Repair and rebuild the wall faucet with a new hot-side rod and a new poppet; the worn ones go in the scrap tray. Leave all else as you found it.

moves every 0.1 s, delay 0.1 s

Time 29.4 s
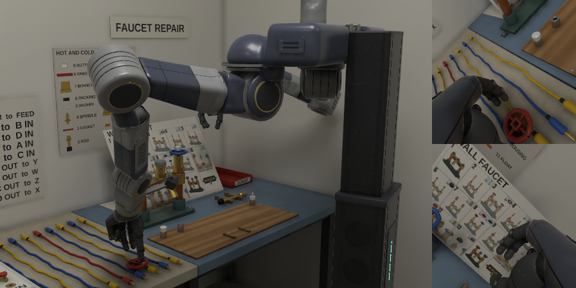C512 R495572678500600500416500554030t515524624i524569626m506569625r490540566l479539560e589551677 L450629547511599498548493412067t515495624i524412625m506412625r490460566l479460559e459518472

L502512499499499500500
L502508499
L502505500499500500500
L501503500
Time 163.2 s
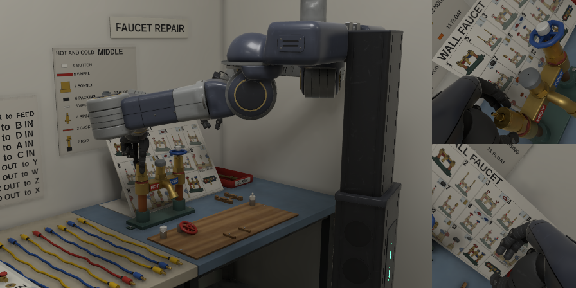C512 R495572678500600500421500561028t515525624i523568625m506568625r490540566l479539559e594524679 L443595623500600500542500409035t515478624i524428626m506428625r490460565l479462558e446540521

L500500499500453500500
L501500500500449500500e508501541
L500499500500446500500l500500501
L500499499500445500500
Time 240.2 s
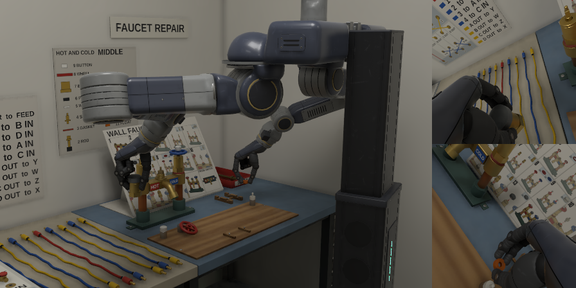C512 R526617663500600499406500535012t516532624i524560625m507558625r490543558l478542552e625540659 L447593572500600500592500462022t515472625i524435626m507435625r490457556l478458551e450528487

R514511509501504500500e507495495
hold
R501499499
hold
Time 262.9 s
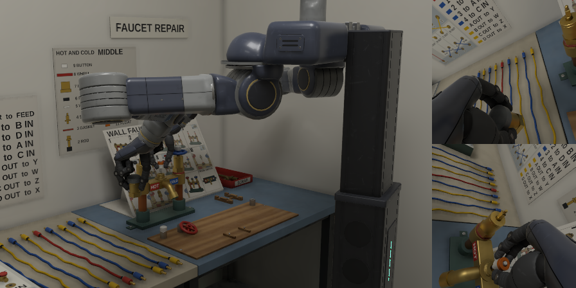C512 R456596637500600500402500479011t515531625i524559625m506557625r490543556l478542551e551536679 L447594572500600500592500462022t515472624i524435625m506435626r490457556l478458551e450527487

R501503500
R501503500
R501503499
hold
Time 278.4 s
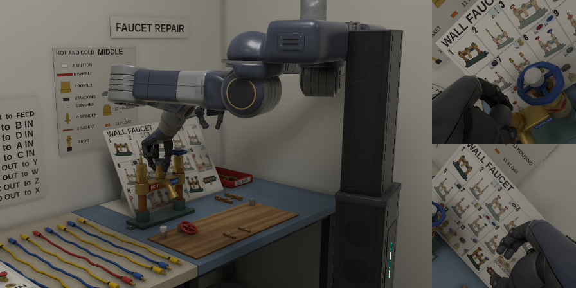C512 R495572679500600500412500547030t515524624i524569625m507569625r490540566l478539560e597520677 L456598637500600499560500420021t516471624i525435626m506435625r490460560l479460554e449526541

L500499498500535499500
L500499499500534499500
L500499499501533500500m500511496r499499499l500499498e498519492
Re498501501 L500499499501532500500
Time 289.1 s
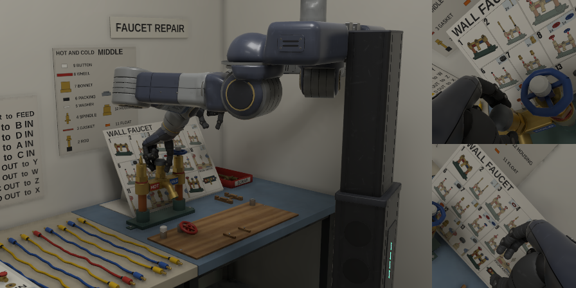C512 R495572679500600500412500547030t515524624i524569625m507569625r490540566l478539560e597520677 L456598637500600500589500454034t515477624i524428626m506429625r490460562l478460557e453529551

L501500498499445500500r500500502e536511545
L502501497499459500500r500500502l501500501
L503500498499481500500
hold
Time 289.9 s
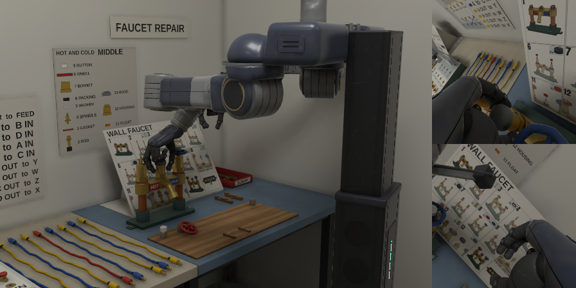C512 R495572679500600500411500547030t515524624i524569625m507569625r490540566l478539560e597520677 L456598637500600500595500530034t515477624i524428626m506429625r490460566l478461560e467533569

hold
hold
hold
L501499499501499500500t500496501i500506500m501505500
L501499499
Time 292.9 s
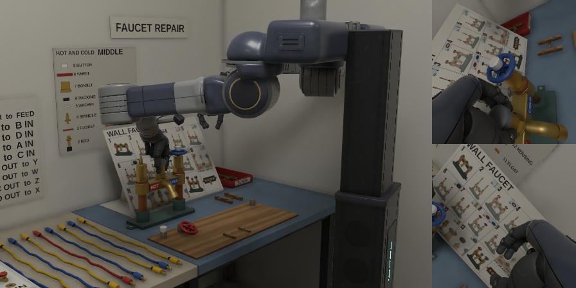C512 R495572679500600500412500547030t515524624i524569625m507569625r490540566l478539560e597519677 L456599637500600500482500402023t515473624i524435626m506435625r490458556l478459551e447536534

L501499498500471500500t500503500i500496501m500496500e499485501
L501499498500468500500t501504500i500493500m500495500r499501502l500501501e501493506
L501500499500466500500t500503500i500496500m500497500r499502506l500501503
L501500499500464500500t500501500i499498499r500501505l501502506
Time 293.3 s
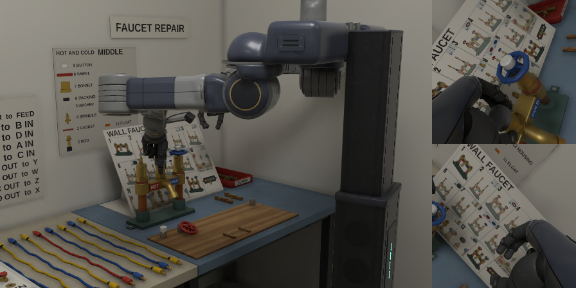C512 R495572679500600500412500547030t515524624i524569625m507569625r490540566l478539560e597520677 L456599637500600500526500403033t515477624i525429626m506429625r490458557l478459551e447530536

L501499499500461500500m501500500l500500504
L500499499500455500500r500500502l500500502
L501499499500449500500r500500502l500500502e518504540
L501499499500445500500e525503548
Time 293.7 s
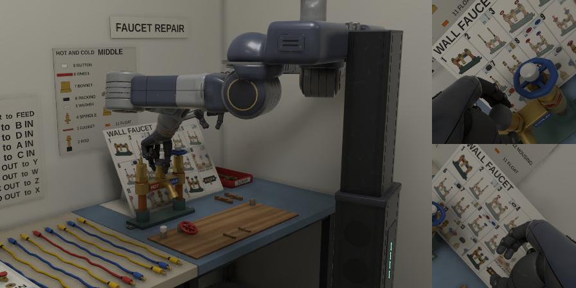C512 R495572679500600500412500547030t515524624i524569625m507569625r490540566l478539560e597520677 L456599637500600500571500430034t515478624i524429625m506429625r490459562l478460556e450531544

L501499499500444500500r500500502
L501500499499445500500r500500502l500500502e534510545
L502501498499450500500r500500502
L502500497499470500500l501500501
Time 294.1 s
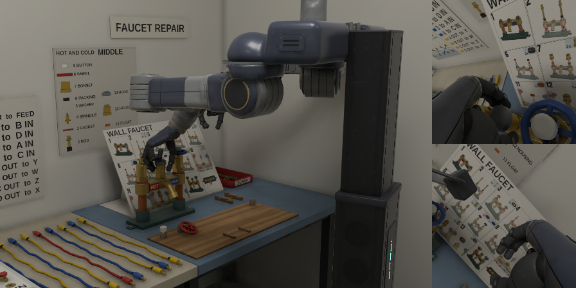C512 R495572679500600500412500547030t515524624i524569625m507569625r490540566l478539560e597520677 L456598637500600501600500504034t515478624i524429625m507429625r490459564l478460558e461533563

L502500497499490500500r500501501
Ll501501501
hold
hold
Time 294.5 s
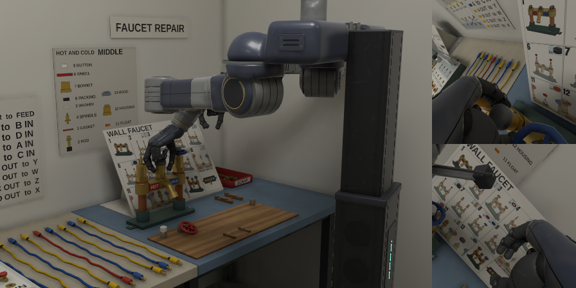C512 R495572679500600500412500547030t515524624i524569625m507569625r490540566l478539560e597520677 L456598637500600500595500531034t515478624i524429625m507429625r490460566l479461560e467535569

Lt500499500m500501500
L501500499500499500500t500495500i500504500m500505500
Lt500495500
L500499498500501500500t500495500i500504500m500505500
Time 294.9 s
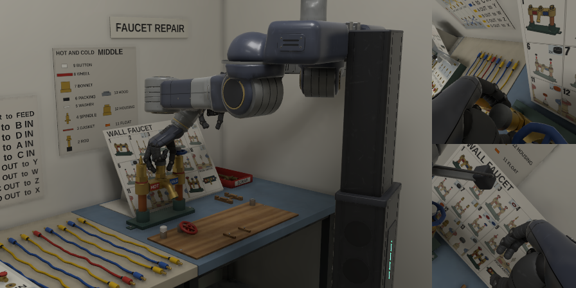C512 R495572679500600500412500547030t515524624i524569625m507569625r490540566l478539560e597520677 L456599637500600500595501531031t515476624i524429625m507431625r490460566l479461560e467535569

Lt500495500i500505500m499500500
Lt500501500m500499500
L501499499501504500500t500496499i500501500m500503499
L500499499501523500500t501487496i499505498m500508497r500499498l500500498e484493485
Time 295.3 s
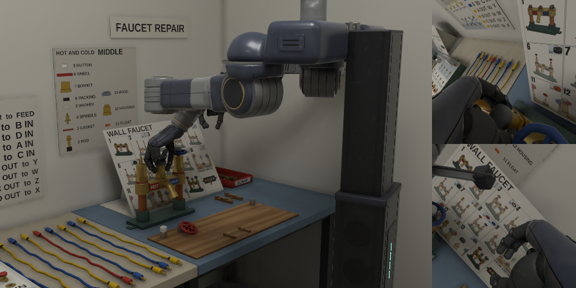C512 R495572679500600500412500547030t515524624i524569625m507569625r490540566l478539560e597520677 L456599637499600500596501530026t515473625i524433626m506432626r490460566l479461560e466535569

L500500499500543500500t501483495i499507498m500509497r500500497
L500499498500553500500i499507498r500500497l501500497e468492459
L500499498500555499500t501484495i499507498m500509497r500500497e470493455
L500499499500554499500t501483495i499508498r500500497l501499497e475495456
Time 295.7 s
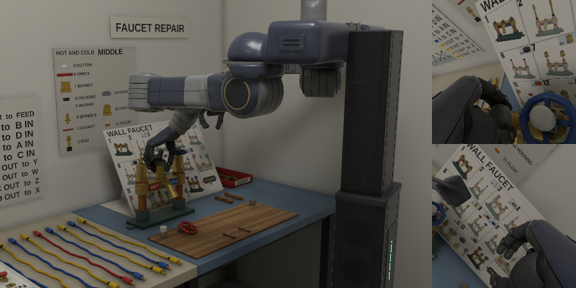C512 R495572679500600500412500547030t515524624i524569625m507569625r490540566l478539560e597519677 L456599637500600500594500467022t515471624i524434625m507434625r490460563l479461557e454531552

L500499499501553500500t501481494i499509498m499510497r500500497e480497458
L500499499501547500500t502478493i499510497m499511496r500500497l500500498e486494466
L500499499501540500500r500500497l500500498e492495478
L500500499500536499500i498510497l500500498
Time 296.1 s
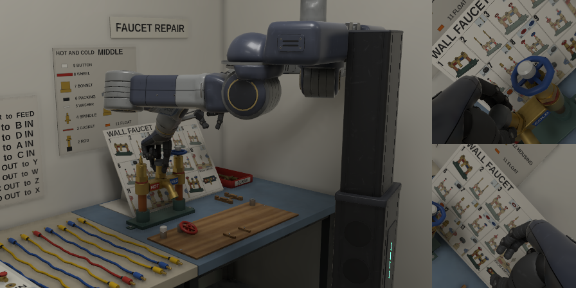C512 R495572679500600500412500547030t515524624i524569625m507569625r490540566l478539560e597520677 L456599637500600500553500415021t516471624i524434625m506434625r491460560l479461555e448529540

L500500499500534499500r499499498l500499498
L500499499501533500500
L500499499501532500500
L501499499501525500500t500478492r500499499l500499499
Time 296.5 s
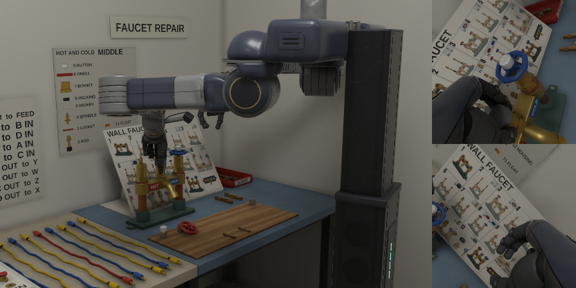C512 R495572679500600500412500547030t515524624i524569625m507569625r490540566l478539560e597519677 L456599637500600500498500400021t516471624i524435625m505435625r490459557l479460552e447535534

L501499499501513500500
hold
Lr500498499l500499499
hold
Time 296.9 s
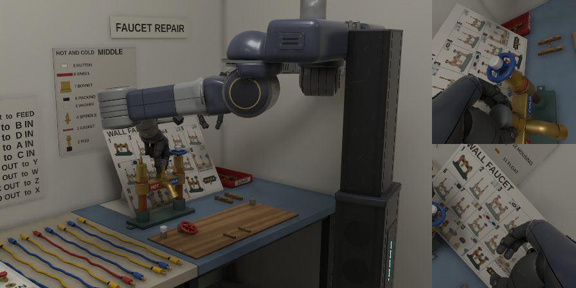C512 R495572679500600500412500547030t515524624i524569625m507569625r490540566l478539560e597519677 L456599637501600500481501402021t516471624i524435625m505435625r490458556l478459551e447538534

Lt500489497i499505499m500505498r500499500
L501499499500499500500t501500500i500500501m500501500r500501501l500501501
L501499499500492501500t500501500i500498500m500498500e498489501
L501499499500479501500t500502500i500497500m500497500r500501500
L501499498500471500500t500502500i500496500m500496500e499481502
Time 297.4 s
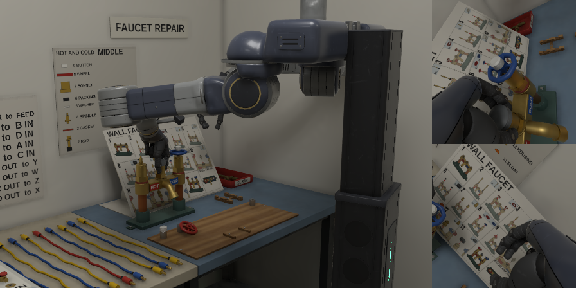C512 R495572679500600500412500547030t515524624i524569625m507569625r490540566l478539560e597520677 L456599637500600500486500401025t516474624i524434626m505434625r490458557l478459551e447536534

L501499498500468500500t500503500i500497500m500497500
L501501499500466500500m500498500
L501500499500465500500r500501502l501501502
L501499499500463500500t499501500m501499500r500501506l501501505
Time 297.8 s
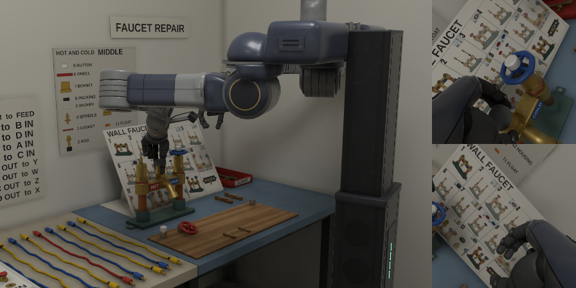C512 R495572679500600500412500547030t515524624i524569625m507569625r490540566l478539560e597520677 L456599637500600500532500405031t516476624i524430625m505430625r490458556l478459552e447528537

L500499499500456500500l501501505e511498530
L501499499500449500500l500501503
L501499499500446500500r500500502l500500502e524505546
L501500499500445500500i500499500r500500502l500500502
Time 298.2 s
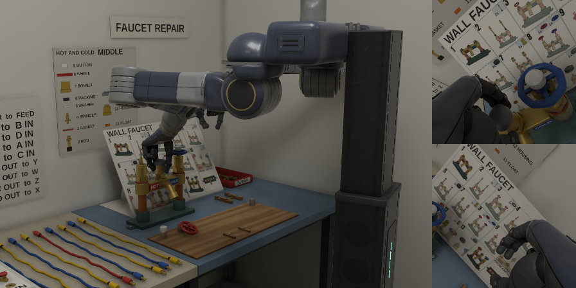C512 R495572679500600500412500547030t515524624i524569625m507569625r490540566l478539560e597520677 L456599637500600500583500444032t515477624i524430625m506429625r490459562l479461557e452528549

L501500499500445500500e534511547
L502500498499448500500r500500502l500500502
L502500497499467500500r500500502
Ll501500501
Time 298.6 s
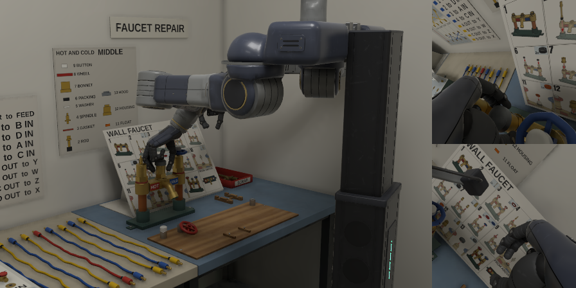C512 R495572679500600500412500547030t515524624i524569625m507569625r490540566l478539560e597520677 L456598637499600501598500521033t515477624i524429625m506429625r490459564l478461559e465532567

hold
hold
hold
hold
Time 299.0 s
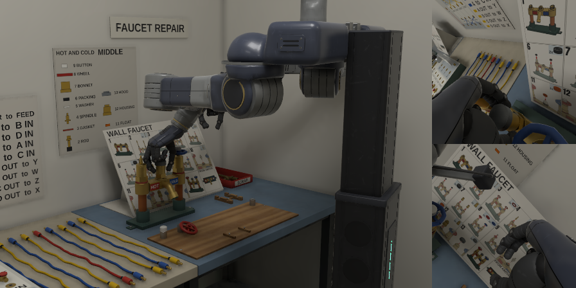C512 R495572678500600500411500547030t515524624i524569625m507569625r490540566l478539560e597520677 L456599637499600500595500530033t515477624i524429625m506429625r490459566l479461560e467533569

L501499499500499500500t500495500i500505500m500505500
L501499499
Lt500495500i500505500m500505500
L501500498500502499500t500496500i500506500m500500499
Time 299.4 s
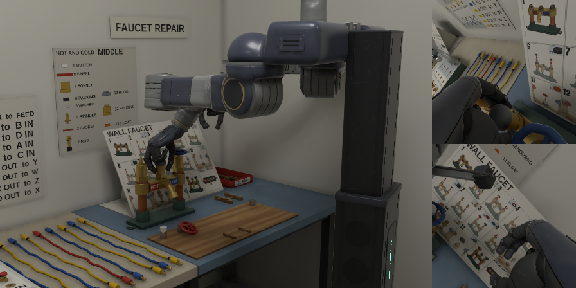C512 R495572679500600500412500547030t515524624i524569625m507569625r490540566l478539560e597520677 L456599637499600500595501531026t515474624i524432626m506432625r490459566l479461560e467533570

Lt500497499i500503499m500502499
L501499499500504500500t501488497i499506498m500506498r500500498l500500498
L500499499500522500500t501481494i498509497m499510497r500500497e485493484
L500499499501543500500t501486496i499508498m499508498l500500497
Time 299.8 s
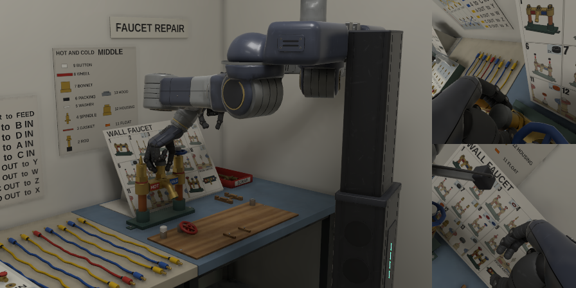C512 R495572679500600500412500547030t515524624i524569625m507569625r490540566l478539560e597520677 L456599637500600499597500524023t516471624i524434625m506433625r490459565l479461559e464532567

L500499498501553500500r500500497e467489458
L500499498501554500500r500500497l501500498
L500500499500554500500t501485495m501507497l501499498e475493457
L500500499500554500500t500483494i498509497m500508496r500500497l501499498
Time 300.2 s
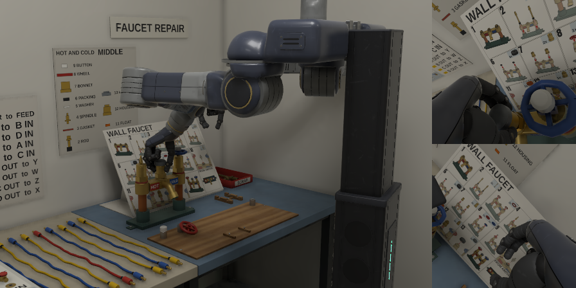C512 R495572678500600500412500547030t515524624i524569625m507569625r490540566l478539560e597519677 L456599637500600500591500458022t516471624i524434625m505435625r491460562l479461556e454529553

Re499500500 L501499499501547500500t500480494i498510497m500509497l500500498e486494467
L501499499501539499500t501479493m500510497r499500497l500500498
L501499499500536499500t501482494i499509497m500508497l500500498e494501484
L500499499501534499500t500486496i499507498m500507497r500499498l500499498
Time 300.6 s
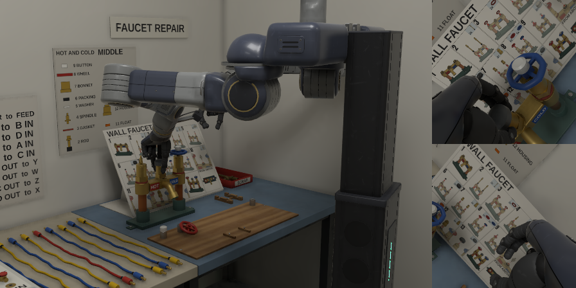C512 R495572679500600500412500547030t515524624i524569625m507569625r490540566l478539560e597520677 L456599637500600500541500409021t515471624i523435625m506434625r490460559l479460553e448527539

L500499499501533500500t500485496
L500499499501533501500t501482495i499508498m500508498l500499499
L500499499501526500500t501481494i499509498m500508497r499499499
Lt501480493
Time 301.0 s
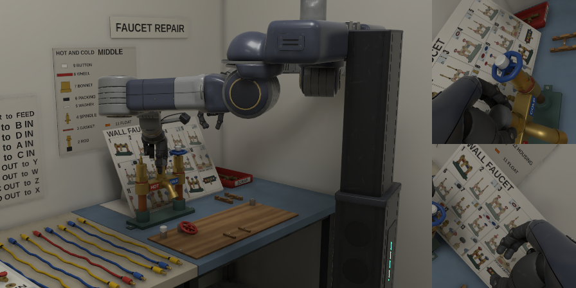C512 R495572679500600500412500547030t515524624i524569625m507569625r490540566l478539560e597519677 L456599637500600500488500401022t515472624i523435625m506435625r490459557l478459551e447536534

L501499499500503500500t501479493i499510497m500509497r499498499
Lt500481494i499509497m500507497
Lt500479493i498510497m500509497
Lt500489497i499505499m500505498
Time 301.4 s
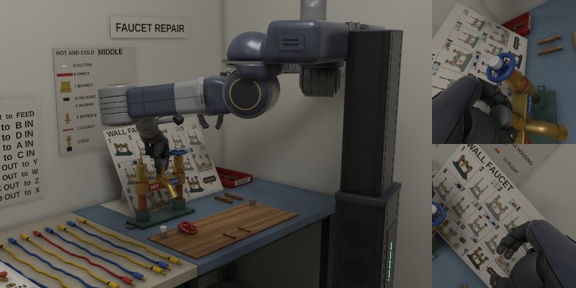C512 R495572679500600500412500547030t515524624i524569625m507569625r490540566l478539560e597519677 L456599637501600500482501402021t515472624i524435625m506435625r490457556l478458551e447537534

Lt501500500i500499500m500501500r500501500
L501499499500492501500t500501500i500498500m500499500e499490501
L501499499500479501500t500502500i500497500m500497500
L501499498500472500500t500502500i500496500m500496500
